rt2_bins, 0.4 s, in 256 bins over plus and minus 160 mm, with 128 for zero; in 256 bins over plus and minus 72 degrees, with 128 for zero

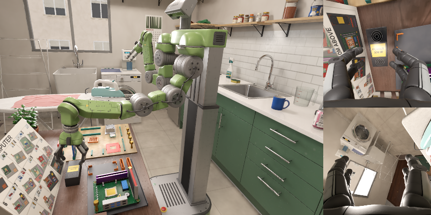R 221 -632 1230, 24 -75 -62, 74 56 -39, 126, tips 18 -74 147, 18 74 147, -18 74 147, -18 -74 147. L 651 273 841, 8 0 -100, -99 13 -8, 68, tips 18 43 147, 18 -41 146, -18 -40 146, -18 40 146. Base. Camera 491 1096 1381, -28 -90 -34, -96 28 4

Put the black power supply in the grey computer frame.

0 128 128 128 128 128 128 0 128 128 128 128 128 128 128 128 128 128 128 128 129 128 119 128 133 139 125 128 123 128 128 124 128 128 123 128 128 133 128 128 128 128
